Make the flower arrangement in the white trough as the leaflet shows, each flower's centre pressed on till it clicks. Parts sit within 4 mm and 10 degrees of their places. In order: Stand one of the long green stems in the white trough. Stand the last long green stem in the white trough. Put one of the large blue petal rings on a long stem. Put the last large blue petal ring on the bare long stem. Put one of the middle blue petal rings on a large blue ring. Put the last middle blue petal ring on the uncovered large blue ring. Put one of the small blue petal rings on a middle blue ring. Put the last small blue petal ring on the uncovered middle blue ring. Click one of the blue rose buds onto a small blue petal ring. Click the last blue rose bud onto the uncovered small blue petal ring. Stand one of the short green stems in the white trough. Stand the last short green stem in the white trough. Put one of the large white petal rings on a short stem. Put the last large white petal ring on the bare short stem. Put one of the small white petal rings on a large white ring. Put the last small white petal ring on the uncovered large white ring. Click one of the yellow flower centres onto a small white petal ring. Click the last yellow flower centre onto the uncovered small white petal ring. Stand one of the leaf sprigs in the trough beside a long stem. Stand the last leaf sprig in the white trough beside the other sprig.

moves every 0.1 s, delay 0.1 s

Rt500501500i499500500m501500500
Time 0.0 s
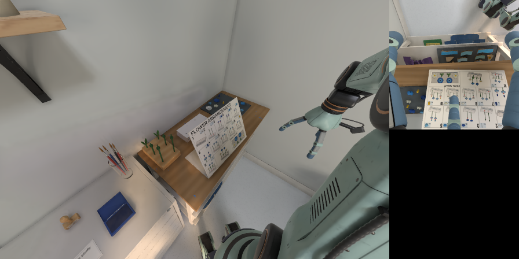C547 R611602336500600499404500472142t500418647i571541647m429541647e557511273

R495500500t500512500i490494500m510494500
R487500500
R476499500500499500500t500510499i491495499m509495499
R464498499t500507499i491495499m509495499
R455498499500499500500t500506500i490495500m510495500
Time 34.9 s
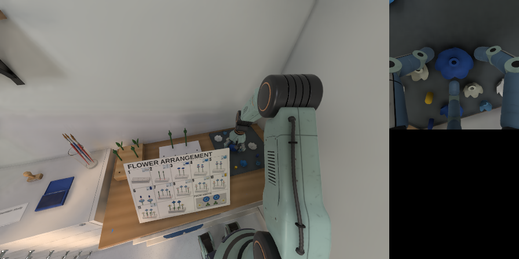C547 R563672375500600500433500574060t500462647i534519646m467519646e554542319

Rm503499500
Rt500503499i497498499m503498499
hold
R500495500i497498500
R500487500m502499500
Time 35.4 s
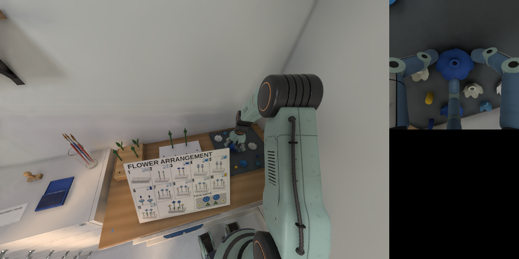C547 R563671375500600500433500574053t500466646i531518646m471517646e554542319

R496476500t500502500
R488465499500498500500
R476461499500496500500
R464464499500494500500
R457467499500492500500t500501500i498499499m501500500
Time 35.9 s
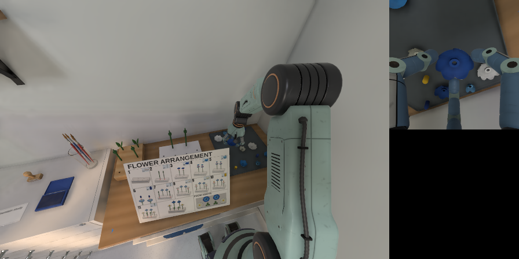C546 R553654375500600501429500570053t500466647i531518647m471517646e548532310

R455468498500491500500i499499499
R455468498499492500500
R455468499499492500500
R456469500500492501500
R455468499500492501500i498499500
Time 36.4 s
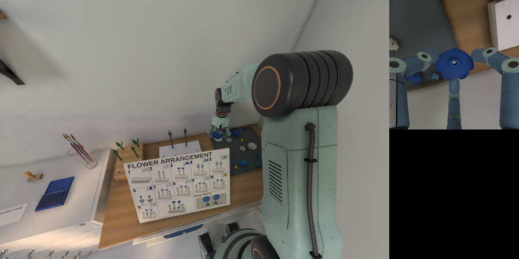C547 R528636374501600501418500558053t500466647i531518646m471517646e539526301

R456469498499492500500t500502500m502499500
R455468499499492500500i497498500
R455468500500492501500
R455468499500491501500t500501499i498499499m501499499
R456469499500492501500i499499499
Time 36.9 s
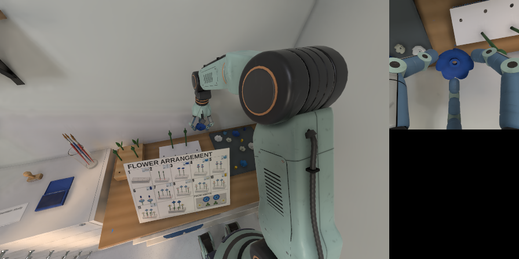C547 R504618374501600501410500544053t500466647i530518647m471517647e532524297

R459471499500493501500i499499500
R467477499499494500500
R477484500499495500500t500502500i498498500m502499500
R487491500i497498499
hold
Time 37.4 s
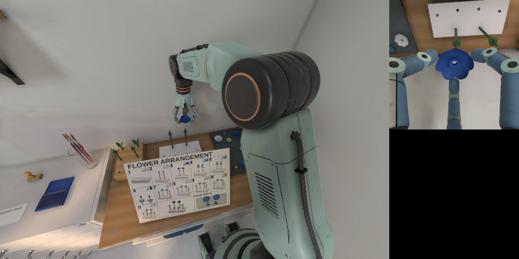C547 R488607374501600500406501535053t500466647i531518647m471517646e526526297

hold
Ri499499500m501500500
R500500500t500501500
R500504500
R500513501
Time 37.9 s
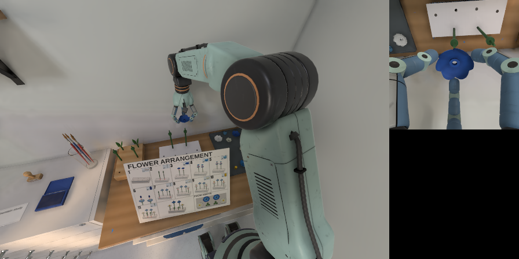C546 R488608374500600500406500535053t500466647i531518647m471517647e526526298

R500521501i499499500
R500525501m500500499
R501524501
R501519501
R500513500m500500501
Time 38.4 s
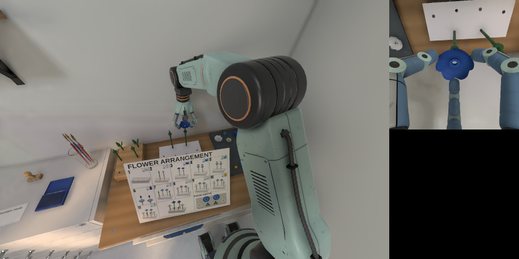C547 R488619374501600500406501535054t500466647i531518647m470517646e525528300

R500511500i498499499m501499500
R500509500
Rt500502500m502499500
hold
hold
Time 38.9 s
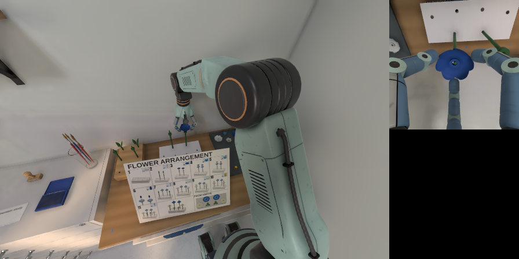C547 R488623374500600500406500535053t500466647i531518646m471517646e525529301

Rt500501499m501499500
hold
R499501499
Rt500501500i499499500m501500500
R500501500t500502500i498498500m502499500
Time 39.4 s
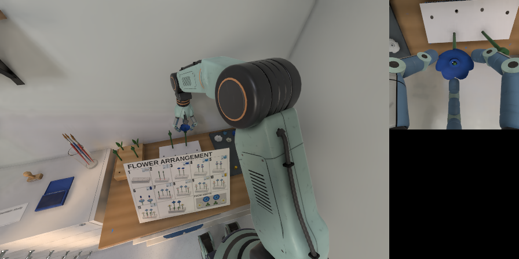C547 R488623374500600500406500535053t500466646i531518646m470517647e525529301

R500502500m503499499
R500502500
R500501500m501499499
R500501500
R500502500t500501500
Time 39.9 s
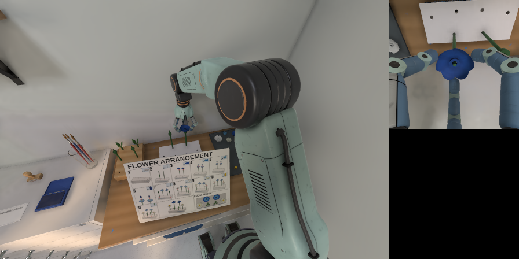C546 R488624374500600500406500535053t500466647i531518647m471517646e524529301

Ri499499499
R500502500i499499500
R500503500m500500501
R500505500
R500505500
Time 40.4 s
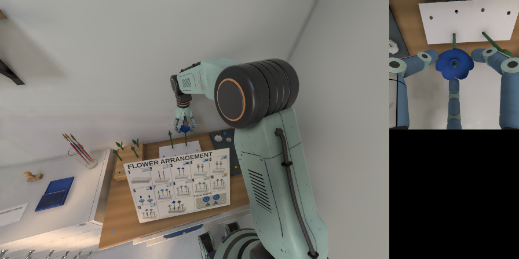C546 R488626374500600500406500535054t500466647i531518647m470517647e524530302

R500504500
R500504500m501499499
R500504500
hold
hold
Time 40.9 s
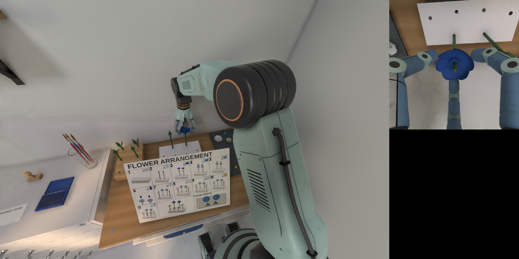C547 R488628374500600500406500535053t500466647i531518647m471517646e524530302

hold
Ri499500500
Rt500500499i500500501
Rt500498500i502501500m498501500
Rt500496500i503502500m496502500
hold
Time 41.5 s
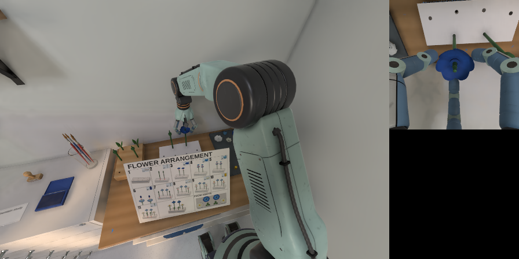C547 R488628374500600500406500535055t500465647i532518647m470517646e524530302

Rt500497500i501500499m498501500
Rt500499500
hold
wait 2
R500491500t500498500i502502500m498502500
R501481500
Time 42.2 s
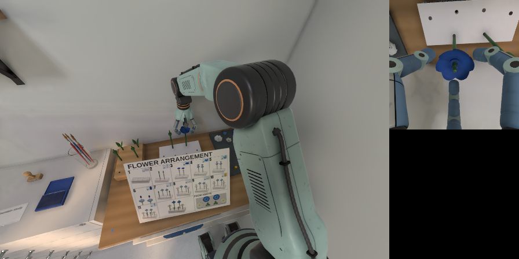C547 R488626374500600500406501535061t500461647i534519646m467519646e524530302

R504470500m498501500
R509465501
R521477502500502500500
R532495504500504500500
R535510505500504500500
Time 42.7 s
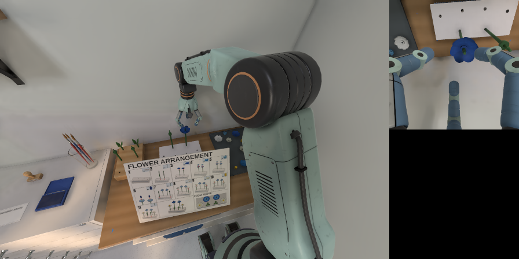C546 R496614375500600500408500538065t500460647i535520646m465520646e529525298

R536520506500504500500
R538526507500504500500
R542530509499504500500
R543531512500504499500
R543530514500505499500
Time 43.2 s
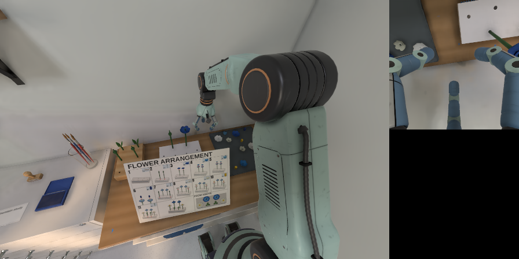C547 R518628379500600499411500545065t500460647i535520646m465520646e536527303

R542530516500505500500
R542530518501505500500
R542529519501505499500
R542528520501504499500
R542527521501504500500
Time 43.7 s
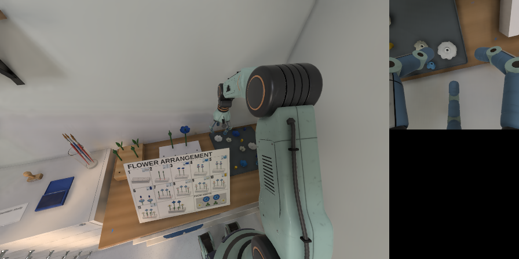C546 R542645389500600499415500553065t500460647i535520646m465520646e544537314

R542526523501505500500
R542525524501504499500
R542525524501504499500
R540524523501504500500
R536522521501504500500
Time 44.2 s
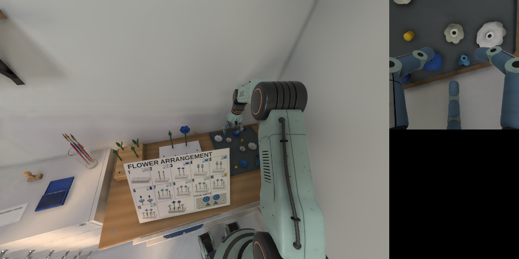C547 R565659401499600500420500560065t500460647i535520646m465520646e555552326

R526515515
R517509509501501499500
R508504504
hold
hold
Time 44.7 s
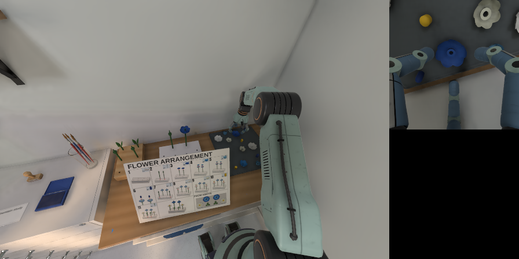C547 R574664406500600501421500562065t500460647i535520646m465520646e560559330

hold
R501504501
R502509501500499500500
R503515500500497500500
R503518500500497500500
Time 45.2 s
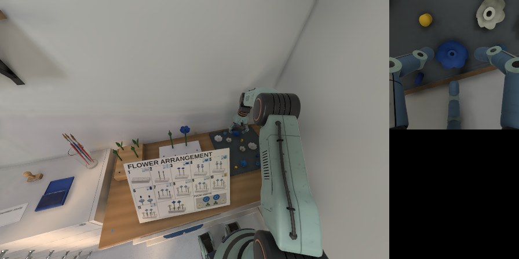C547 R574667406500600501420500560065t500460647i535520646m465520646e560562331

R502515500
R500510500
hold
R500502500
hold
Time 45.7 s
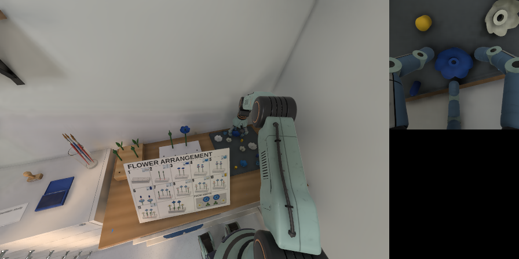C547 R575672406500600501419500559065t500460647i535520646m465520646e560565332

hold
Rt500505500i496498500m504498500
R500500499
Rt500505500i496498500m504498500
Ri498499500
Rt500503500i498498500m503498500
Rm502499500
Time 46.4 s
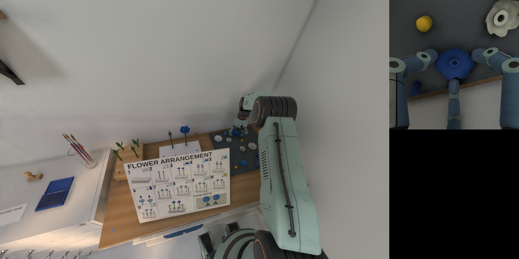C547 R575672406500600501419500559054t500466647i531518646m469518646e560564332

R500498500t500502499
R500492500
R500483499i499500500
R498470498i498499500
R496458497
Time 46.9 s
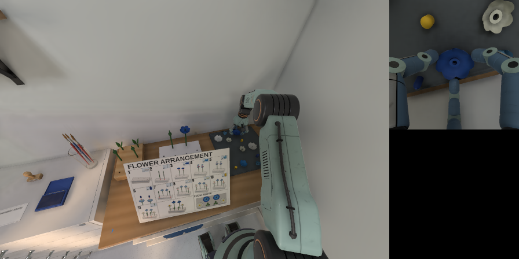C547 R574665405500600501419499559054t500466646i531518647m470518647e560560330

R490452493m502498499
R484453488499499500500i498499499
R477459483499498500500
R470463479499497500500
R464470474499497500500
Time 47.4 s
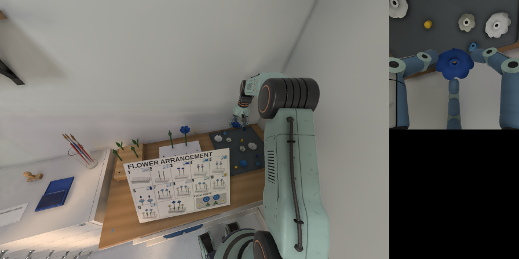C547 R564641398500600501418500557053t500466646i531518646m470517646e554542319

R462478472499497500500
R459483471499497500500
R458485471500496501500
R456485472500496501500
R456484474499497500500
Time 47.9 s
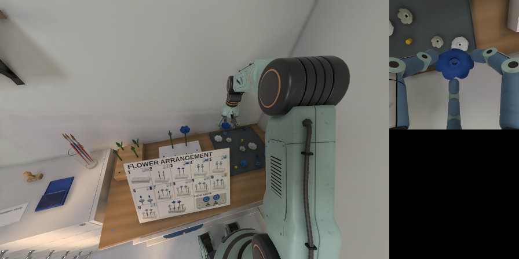C546 R541631383500600501414499551053t500466646i531518646m470517646e544527304

R455485478499497500500
R454485480499497501500
R453484483499497501500
R451484485499497501500
R451485488499497500500
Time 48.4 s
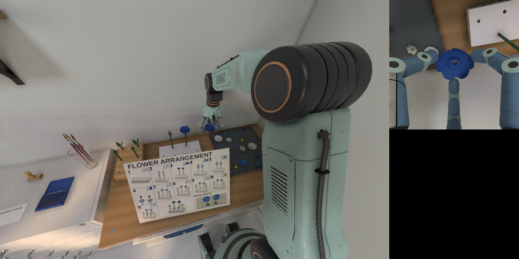C546 R516622373500600501411500546053t500466646i531518646m470517646e536522295

R450484491500497500500
R451484494500497501500
R449484496499496501500
R449485498499496501500
R450485499500497501500
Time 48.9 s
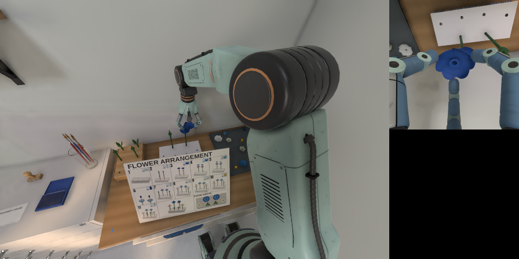C547 R488613370500600500409500541053t500466646i531518646m470517646e527524295

R454486499500498501500
R459487499500498501500
R469490499500498500500
R480494499500498500500
R490497500
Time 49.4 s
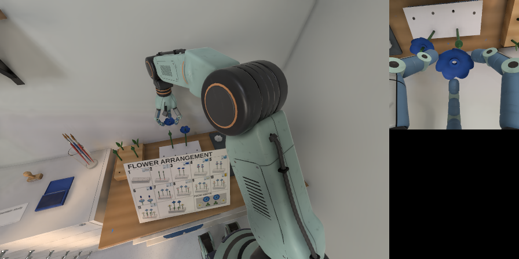C547 R468607369501600500407501537053t500466646i531518646m470517646e518530298

hold
Rm502500500
hold
R500502500
R500509501
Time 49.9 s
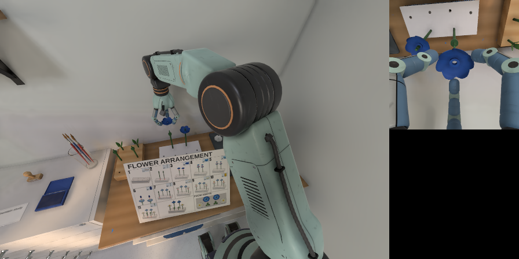C546 R467607369500600500407500537053t500466646i531518646m470518646e517530298

R500517501t500501500m502499499
R500523502
R500526502
R500522501
R501515500
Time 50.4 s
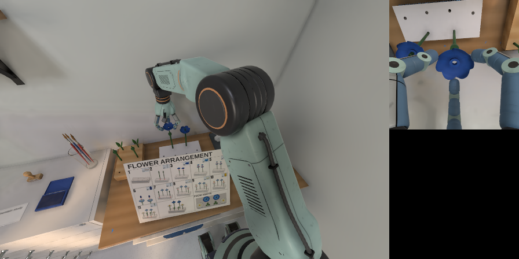C547 R467618370500600500407500537053t500466646i531518646m470518646e516532301

R501512500
R500511500
R499507500
R500502500m501498500
hold
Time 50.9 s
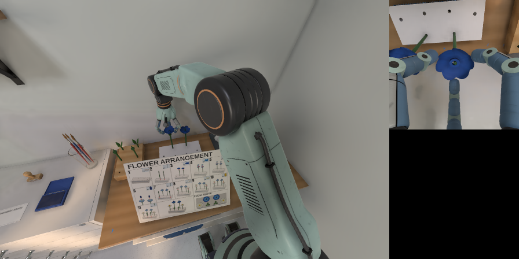C547 R467623370500600500407500537053t500466646i531518646m470518646e516533301

hold
Rm502499500
hold
R499501500
hold
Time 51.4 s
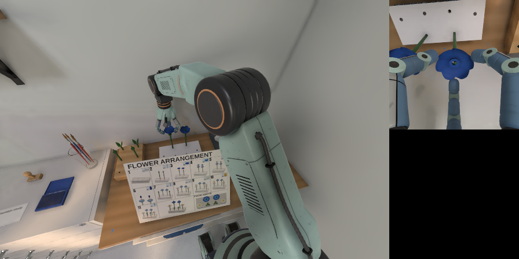C546 R467623370500600500407500537053t500466646i530518646m470517646e515533302

R499501500
R500501500
hold
R500501500
R500502500
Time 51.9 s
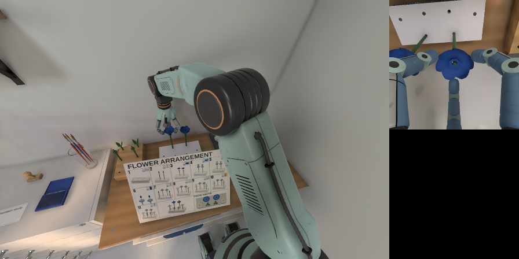C547 R467624370500600500407500537053t500466646i530518646m470517646e515534302

hold
R500501500
R500502500
R500503500
R500504500
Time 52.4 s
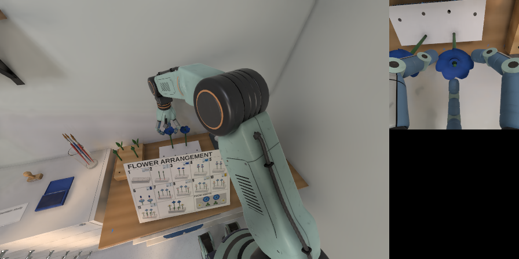C546 R467625370500600500407500537053t500466646i530518646m470517646e515534302

R500505500
R500505500
R500504500
R500504500
R500503500
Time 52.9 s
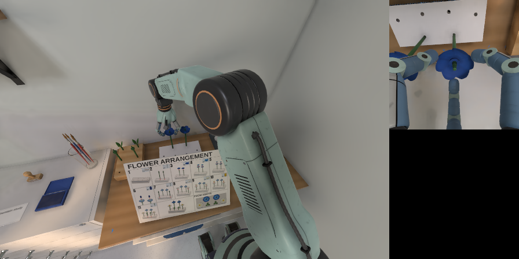C547 R467627370500600500407500537053t500466646i530518646m470517646e515535302

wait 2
Rt500501500i499499500m501500500
Rt500501500i499500500m501500500
Rt500498500i502501500m498501500
Rt500497500m497501500
Ri502501500m498501500
Rt500498500i501500500
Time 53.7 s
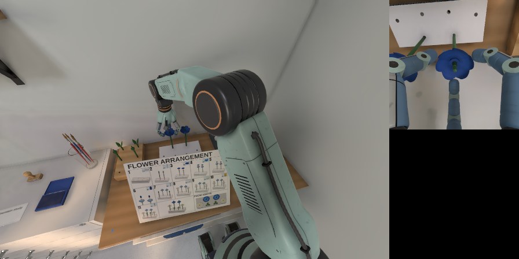C547 R467627370500600500407500537058t500463647i532519646m467518647e515535302

hold
Rt500499500
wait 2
R500492500t500501500i499499500m502499500
R501482500t500503500i498499500m503498500
R502469499t500501500i499499500m502499500
R505460500t500502500i497499500m503499500
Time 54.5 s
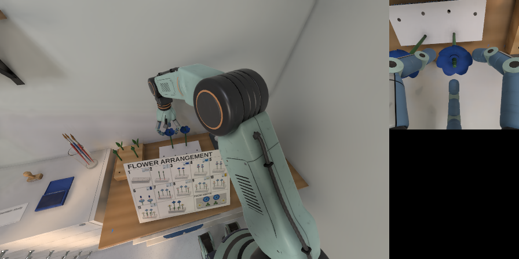C547 R467622370500600500407500537056t500464647i532518646m469517646e516532301

R516460501i499500500m502499500
R527468502500501500500t500503500i498499500m503499500
R538489503500504500500t500502500
R546508504500507500500t500502500i497498500m503498500
R546521503499508500500t500500501i500500501m499500500
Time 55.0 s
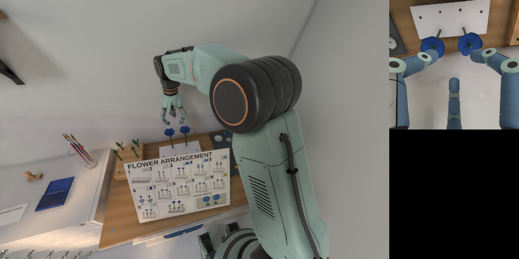C546 R481608371500600501409499541050t500467646i529517646m473516646e525525296

R545527503499507500500t500499500m498501500
R544529502500505499500i501500500
R544529500500504499500
R544529497500505499500
R543528496500505500500
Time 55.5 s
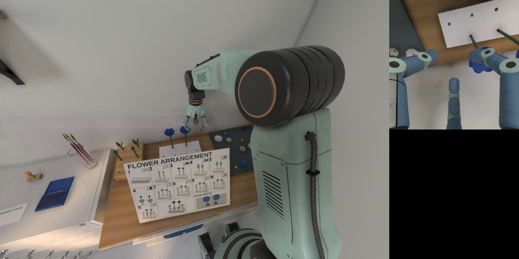C546 R506623371500600500414500550051t500466647i529517646m471517646e534523296

R544528494500505500500t500501500
R544527491500505499500
R544526488501505499500
R543526487501505499500
R543526485500506499500
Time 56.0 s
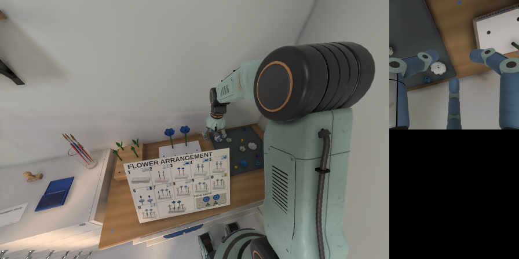C547 R531638366499600501419499559051t500467647i529517646m471517646e541522297

R543526483500506499500
R542525482500505500500
R543525481500505500500
R544525481500505499500
R542524481500505499500
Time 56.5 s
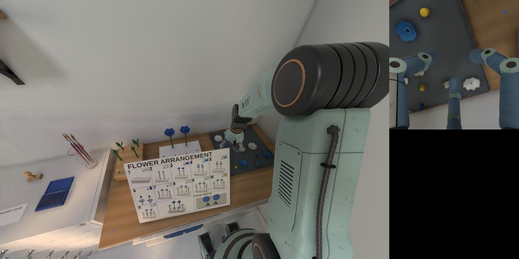C546 R554653356499600500425499567051t500467647i529517646m471517646e550524300

R539523482500504499500
R536521484500504499500
R528516489500503499500
R517510493499502499500
R508505496
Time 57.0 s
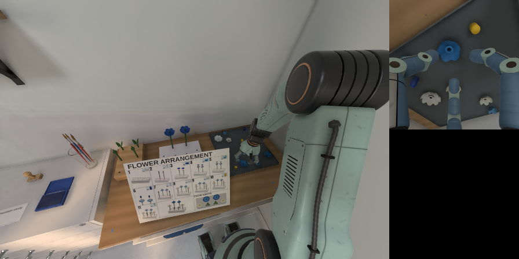C547 R572663348500600500430499572051t500467647i529517646m471517646e557527303

R502501499
hold
hold
R498508500500502500500
R496516500501504500500
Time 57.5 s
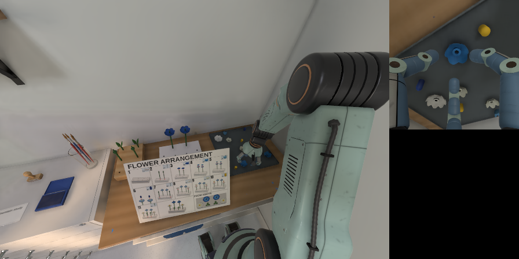C546 R574664347500600500431500572051t500467647i529517646m471517646e558528305

R496518500
R498515500500501500500
R499509500
hold
hold
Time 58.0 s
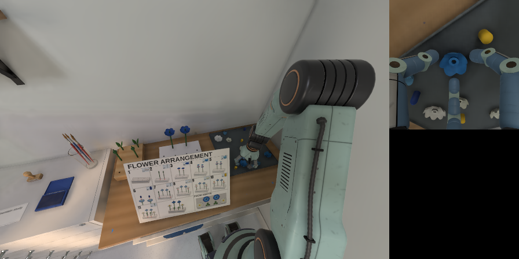C547 R572672347500600500433500575051t500467647i529517646m471517646e558531309

hold
Rt500505500i496498500m504498500
hold
R500500499i496498500m504498500
Rt500502499i497499499m503498499
Rt500502499i497499499m503498499
